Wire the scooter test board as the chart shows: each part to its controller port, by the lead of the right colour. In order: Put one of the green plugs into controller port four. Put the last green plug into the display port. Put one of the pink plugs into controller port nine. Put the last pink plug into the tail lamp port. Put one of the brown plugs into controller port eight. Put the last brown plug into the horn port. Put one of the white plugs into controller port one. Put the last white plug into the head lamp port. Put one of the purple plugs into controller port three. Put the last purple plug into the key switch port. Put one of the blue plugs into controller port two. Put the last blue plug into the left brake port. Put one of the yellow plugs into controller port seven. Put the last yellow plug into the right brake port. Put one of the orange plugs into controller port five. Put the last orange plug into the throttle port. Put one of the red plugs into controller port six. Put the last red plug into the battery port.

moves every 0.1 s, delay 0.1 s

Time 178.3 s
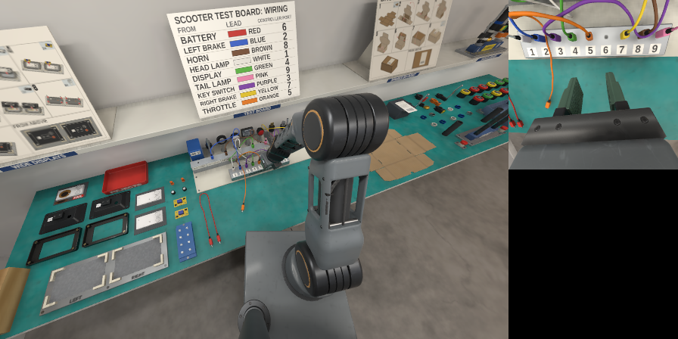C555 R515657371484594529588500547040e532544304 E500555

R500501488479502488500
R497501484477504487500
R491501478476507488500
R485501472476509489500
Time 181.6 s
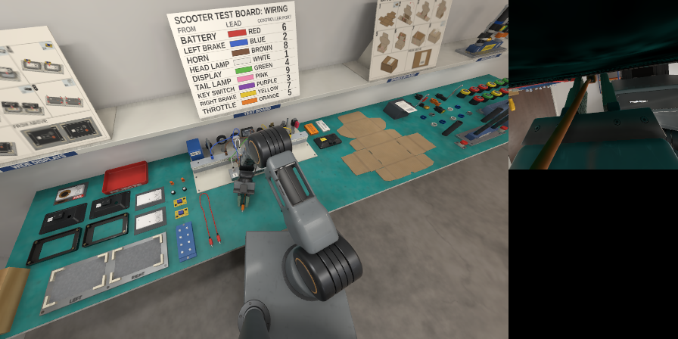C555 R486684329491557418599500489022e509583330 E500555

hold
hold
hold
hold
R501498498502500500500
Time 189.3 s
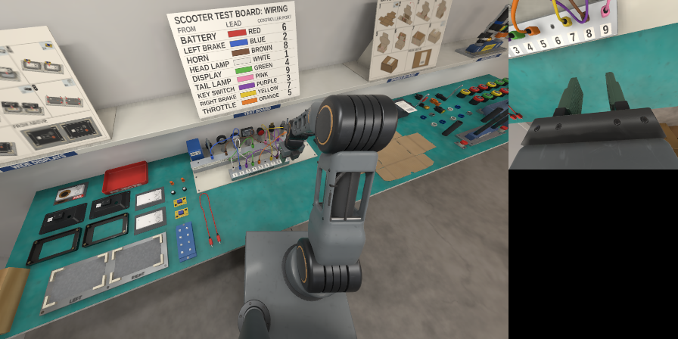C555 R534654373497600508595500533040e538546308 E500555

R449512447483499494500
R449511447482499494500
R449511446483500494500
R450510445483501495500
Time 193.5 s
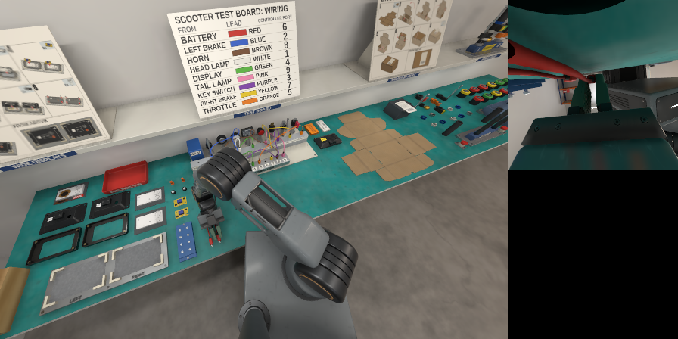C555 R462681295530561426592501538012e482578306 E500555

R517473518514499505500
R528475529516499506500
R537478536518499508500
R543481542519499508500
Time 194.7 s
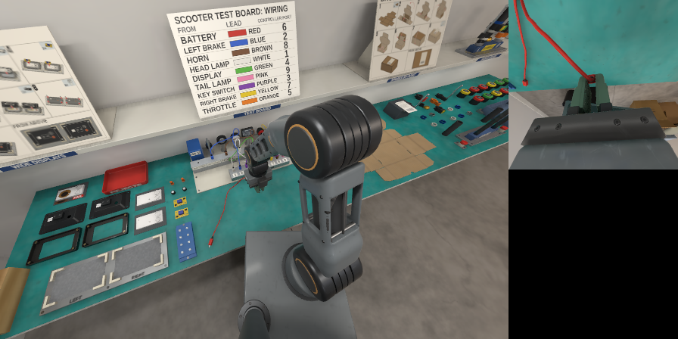C555 R506655340503600491590501543012e526540295 E500555

R535494551520498509500
R526506553520499509500
R518514553519499509500
R510518545516499508500
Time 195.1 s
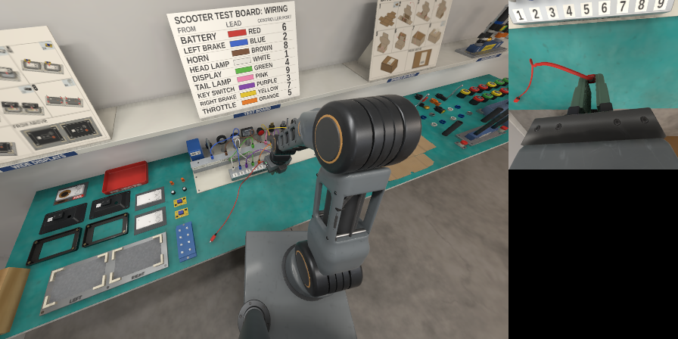C555 R520652360489598519589501545012e534539296 E500555

R504517534512500506500
R499516527510500504500
R496515526509499504500
R493516524508499504500
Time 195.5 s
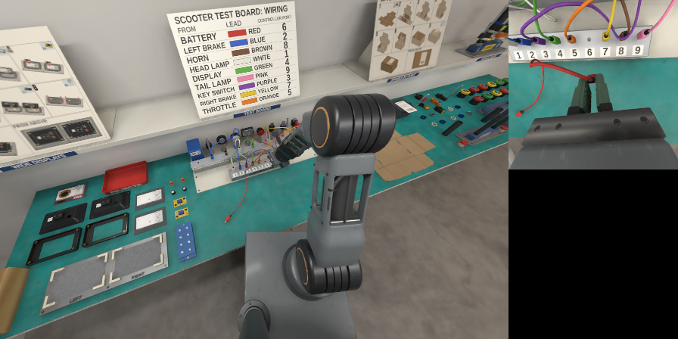C555 R523659375481591536589500546012e536545307 E500555

R490515522508500504500
R488515521508500504500
R486513518507500504500
R486511514506500503500
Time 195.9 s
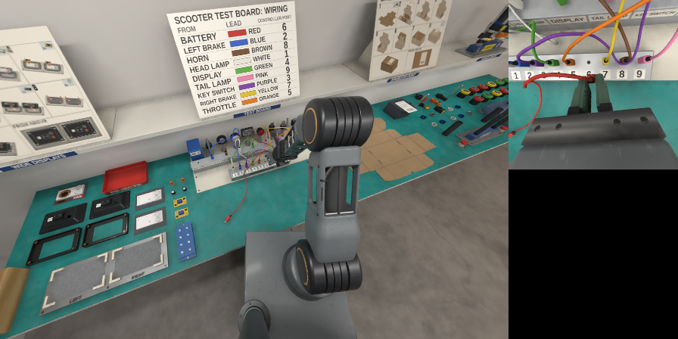C555 R520665384476586546589500546012e535552315 E500555

R488508509504499502500
R493505506
R497502503501500501500
hold
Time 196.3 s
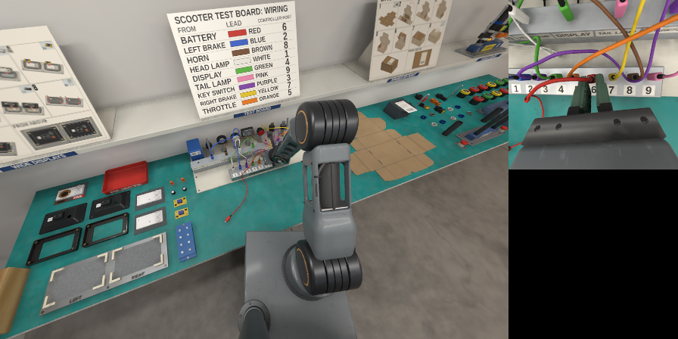C555 R515669389473582550588500547012e533556320 E500555

hold
hold
hold
R500504499
R500508499
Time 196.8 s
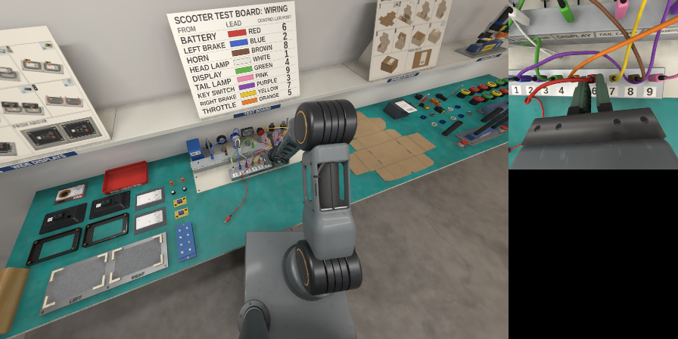C555 R515669389473582551588500547012e533556320 E500555

R500510500
R500510500
R500511500
R500512500
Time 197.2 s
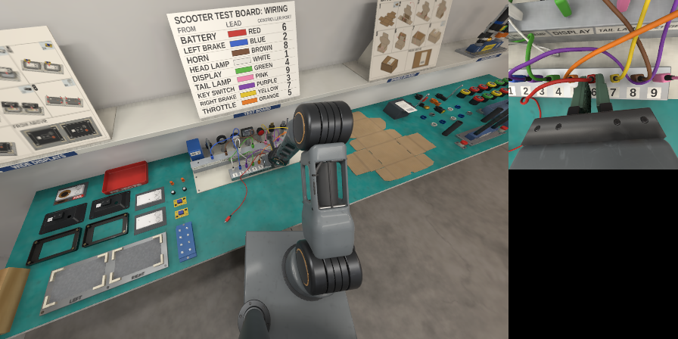C555 R515673388473582551588500547012e533558322 E500555

R500514500
R500516500
R500513500
R500511500
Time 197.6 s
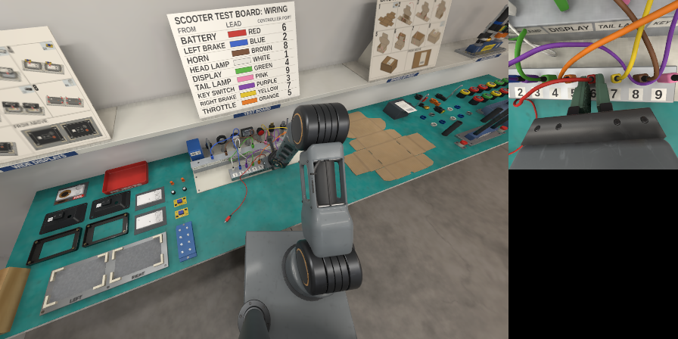C555 R515675389472581552588500547012e533560324 E500555

R500506500
R500501500
R500500500
hold
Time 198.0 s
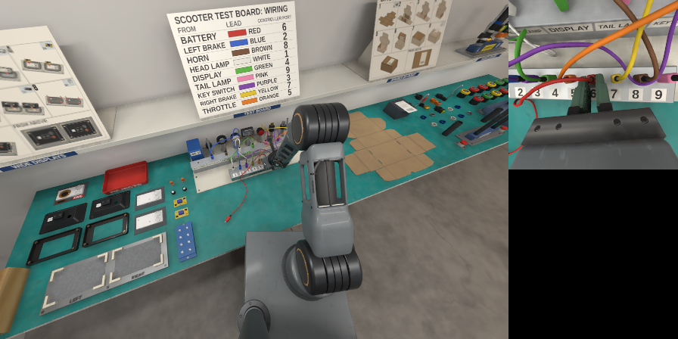C555 R515675389473581551588500547012e533560323 E500555

R500500500
hold
R500500500500500500510
hold
hold
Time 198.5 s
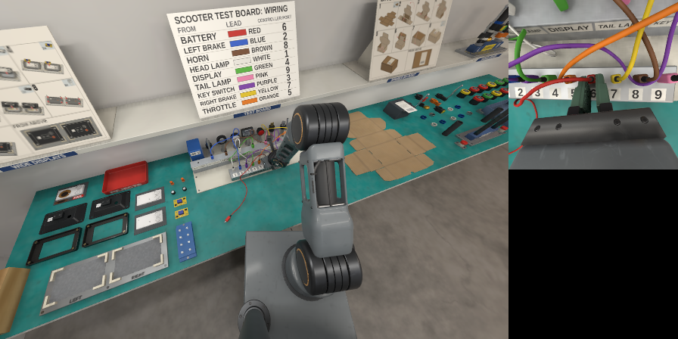C555 R515675389473582551588500547013e533560323 E500555

hold
R500499499
R501495498
R503489495
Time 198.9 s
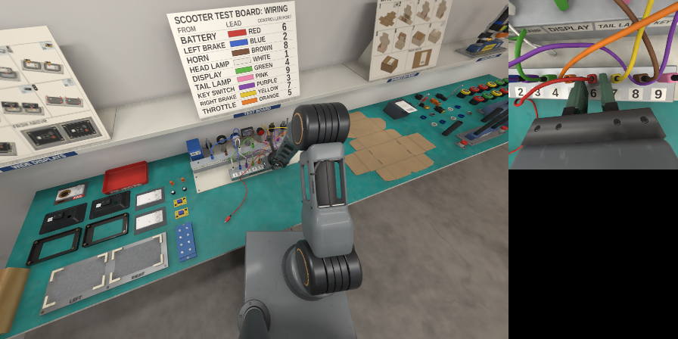C555 R515675388473582551588500547022e533560323 E500555

R506479489
R509472483500500500518
R511469479499500499500
R513471477498500499500
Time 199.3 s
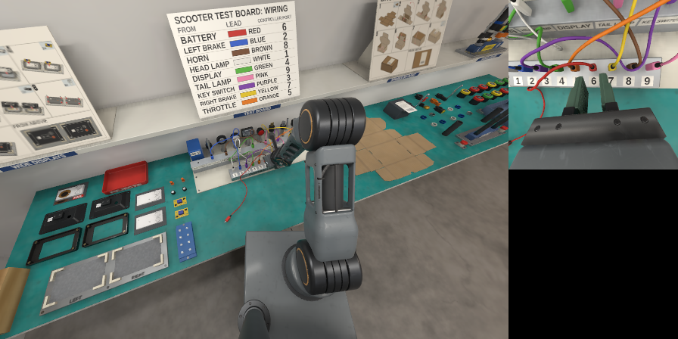C555 R518666383473582551588500547022e535553317 E500555

R511479480496500498500
R508488485495500498500
R504495491493500497500
R503499495493500496500
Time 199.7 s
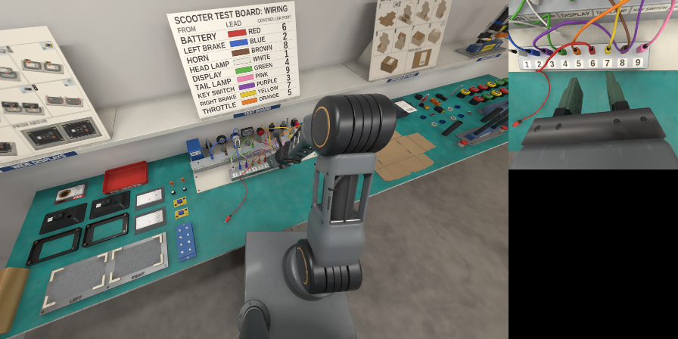C555 R521658376475585546588500547040e537545307 E500555

R501500498493500496500
R501500499492500496500
R502500498491500495500
R502500496490501495500
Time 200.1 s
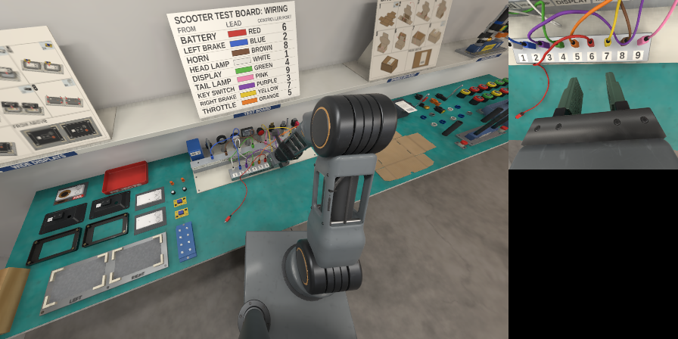C555 R522657375480591537588500547040e536544306 E500555

R500500494488501494500
R499500493485502492500
R498500489482504490500
R494500485480507490500
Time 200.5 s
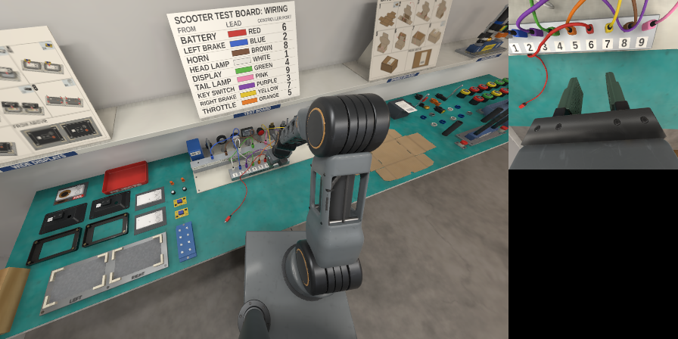C555 R522657372490598519589501545040e535545307 E500555

R486501480479511490500
R478502475480514491500
R469503468482517494500
R462504463483520496500
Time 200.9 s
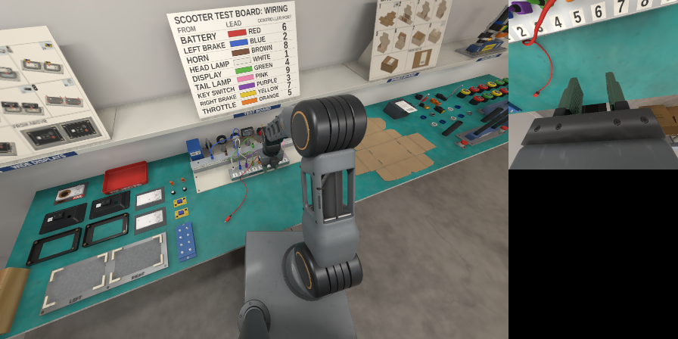C555 R515658363503600491595500530040e529548309 E500555

R458504459483522498500
R456504458482522499500
R458503458481520500500
R459502459479518502500
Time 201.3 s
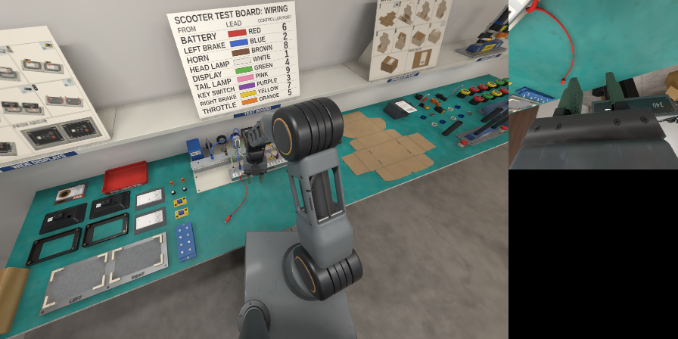C555 R498659346500594466600500500040e521550310 E500555

R461504460479518503500
R462506462479518505500
R464510464481520506500
R466514467482521507500
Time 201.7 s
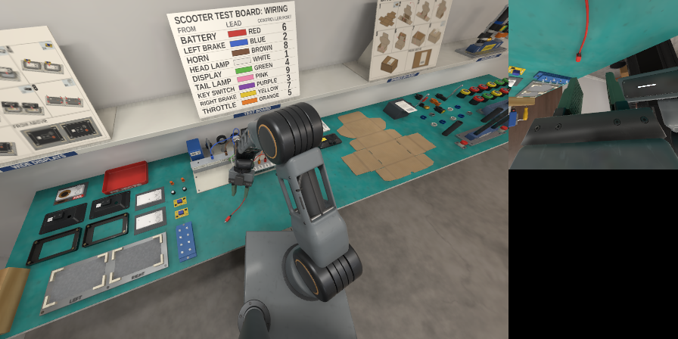C555 R482661330485580442597500475040e514554312 E500555

R471518470484521508500
R477521475485520508500
R484523482488516507500
R490523487492512506500
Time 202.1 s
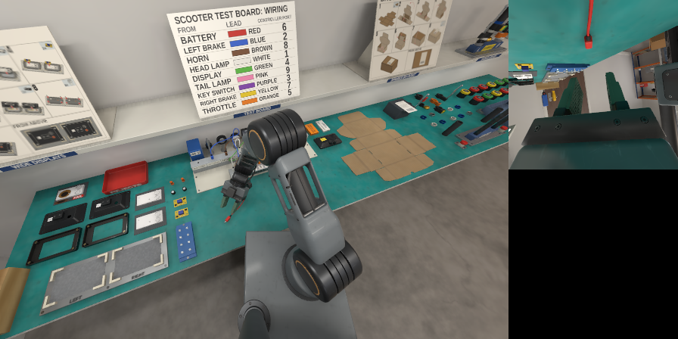C555 R470669318461563433586499449040e510561317 E500555

R495519493496507504500
R499513498
R500506500500501501500
hold
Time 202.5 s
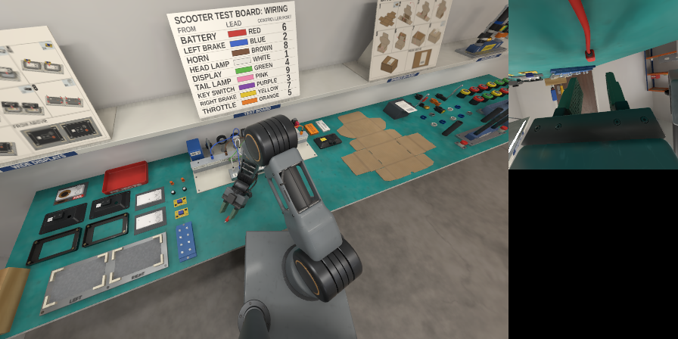C555 R469675316453558433582500442040e508568321 E500555

R500500500
hold
R500501500500500500485
R502506501499503500500
R504512501499505500500
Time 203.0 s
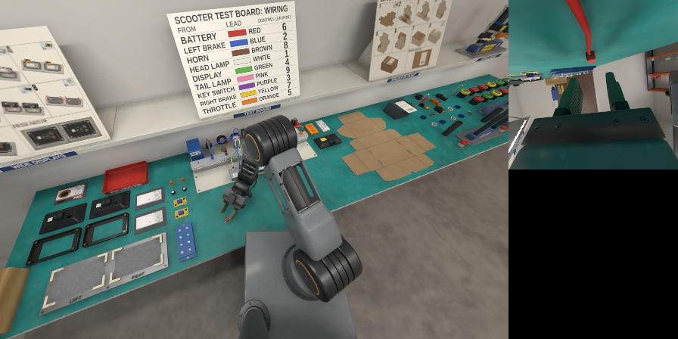C555 R468676316452558434581500442040e508568322 E500555

R504516501
R501516500
R500513500
R500510500
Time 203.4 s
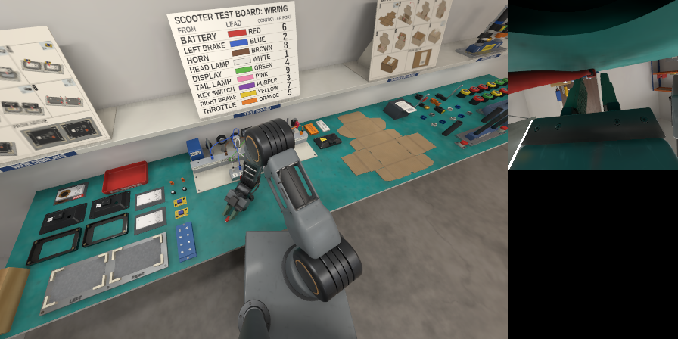C555 R470682316450557435579500439025e508573325 E500555

hold
hold
R500502500501501500475
hold
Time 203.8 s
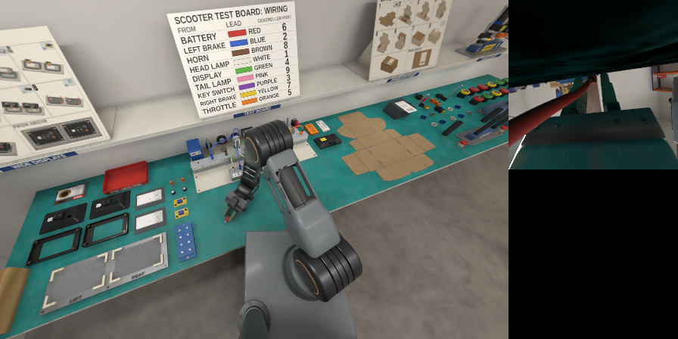C555 R470684316450557435579500439025e507575326 E500555

R500502500500500500500
hold
hold
hold
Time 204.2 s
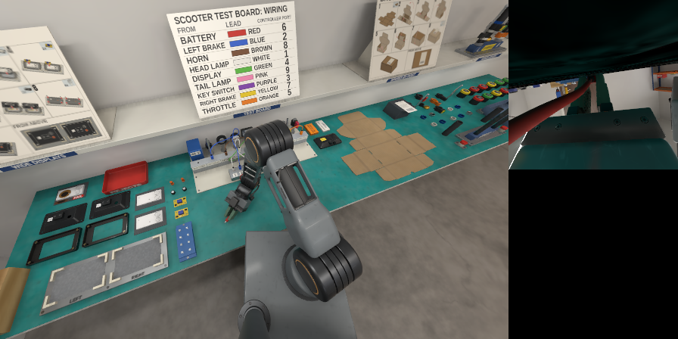C555 R470684316450557435579499438012e507575326 E500555

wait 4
R499498500502499499500
R499494500504498497500
R500485500507495495500
R501477502510492493500
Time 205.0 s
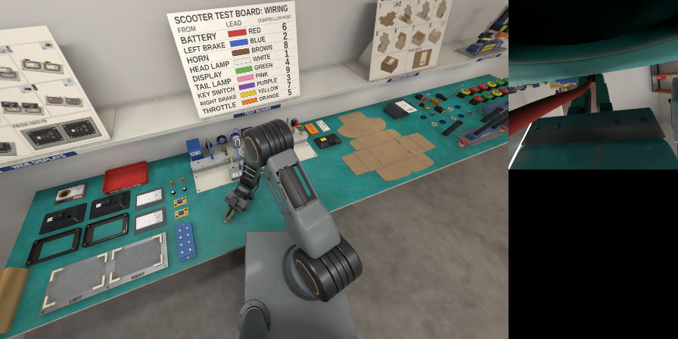C555 R470683316451559436580500439012e507573324 E500555

R498470506514489492500
R495466510516488490500
R492464516518487490500
R489463521520486490500
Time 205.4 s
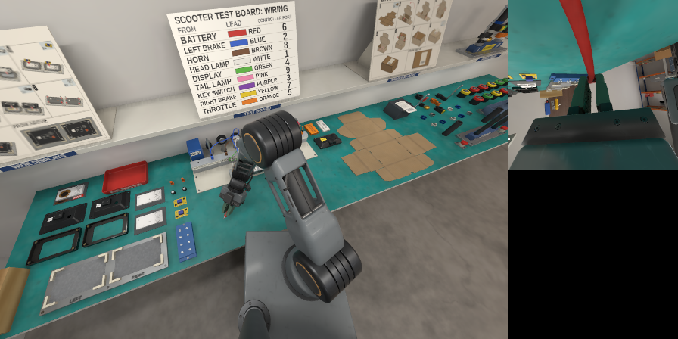C555 R469671318468575443587500451012e507559313 E500555

R486462524521485491500
R484462526522485492500
R483464527522486494500
R482467529522486495500
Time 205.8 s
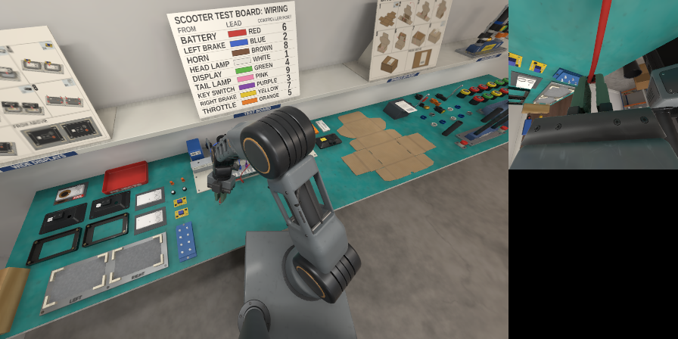C555 R464656328489592463596500470012e508549301 E500555

R479475532522485496500
R476484535523485497500
R473494538523486498500
R471501541523486499500
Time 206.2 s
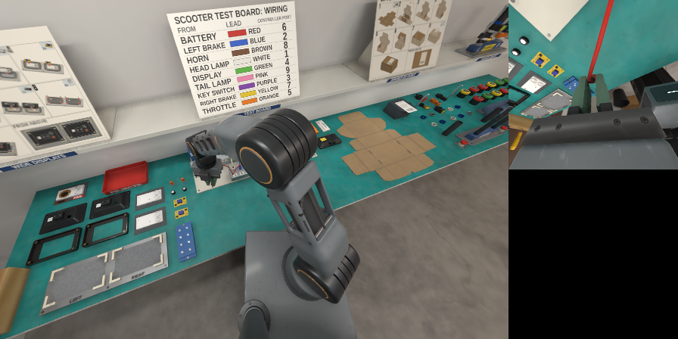C555 R455645341499600493600500491012e506547296 E500555

R469504543524485501500
R468506543524485502500
R469506541522486504500
R470508540521486504500
